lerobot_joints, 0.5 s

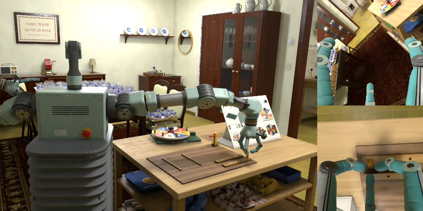R joints 26 104 -77 40 -67 85 1, 84 -849 50, 0 0 -100, 11 99 0, 21, tips 0 -19 132, 17 9 133, -16 9 133. L joints 33 59 11 106 -93 102 -166, 436 310 297, 39 -85 -35, -92 -33 -21, 142, tips 0 82 147, 71 -41 147, -71 -41 147. Torso joints 297. Base. Camera -1226 -270 572, 97 -9 -20, -8 -100 2
{"right_j1.pos": 26.4, "right_j2.pos": 103.8, "right_j3.pos": -77.1, "right_j4.pos": 40.1, "right_j5.pos": -66.6, "right_j6.pos": 84.7, "right_j7.pos": 1.4, "right_grip.pos": 15, "right_thumb_x.pos": 0.0, "right_thumb_y.pos": -18.7, "right_thumb_z.pos": 132.4, "right_index_x.pos": 16.6, "right_index_y.pos": 9.2, "right_index_z.pos": 132.8, "right_middle_x.pos": -15.9, "right_middle_y.pos": 9.0, "right_middle_z.pos": 132.8, "left_j1.pos": 32.8, "left_j2.pos": 59.3, "left_j3.pos": 11.3, "left_j4.pos": 105.5, "left_j5.pos": -93.4, "left_j6.pos": 102.0, "left_j7.pos": -165.7, "left_grip.pos": 100, "left_thumb_x.pos": 0.0, "left_thumb_y.pos": 82.0, "left_thumb_z.pos": 146.6, "left_index_x.pos": 71.1, "left_index_y.pos": -41.0, "left_index_z.pos": 146.5, "left_middle_x.pos": -71.1, "left_middle_y.pos": -41.0, "left_middle_z.pos": 146.5, "t1.pos": 296.9, "forward.pos": 0.0, "left.pos": 0.0, "turn_left.pos": 0.0}

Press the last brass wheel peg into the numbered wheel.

{"right_j1.pos": 28.6, "right_j2.pos": 102.3, "right_j3.pos": -82.0, "right_j4.pos": 40.9, "right_j5.pos": -63.2, "right_j6.pos": 80.6, "right_j7.pos": 2.5, "right_grip.pos": 7, "right_thumb_x.pos": 0.0, "right_thumb_y.pos": -14.2, "right_thumb_z.pos": 132.4, "right_index_x.pos": 12.1, "right_index_y.pos": 7.2, "right_index_z.pos": 132.8, "right_middle_x.pos": -11.4, "right_middle_y.pos": 6.5, "right_middle_z.pos": 132.8, "left_j1.pos": 32.8, "left_j2.pos": 59.3, "left_j3.pos": 11.3, "left_j4.pos": 105.5, "left_j5.pos": -93.4, "left_j6.pos": 102.0, "left_j7.pos": -165.8, "left_grip.pos": 100, "left_thumb_x.pos": 0.0, "left_thumb_y.pos": 82.0, "left_thumb_z.pos": 146.6, "left_index_x.pos": 71.1, "left_index_y.pos": -41.0, "left_index_z.pos": 146.5, "left_middle_x.pos": -71.1, "left_middle_y.pos": -41.0, "left_middle_z.pos": 146.5, "t1.pos": 296.8, "forward.pos": -0.1, "left.pos": 0.0, "turn_left.pos": 0.0}
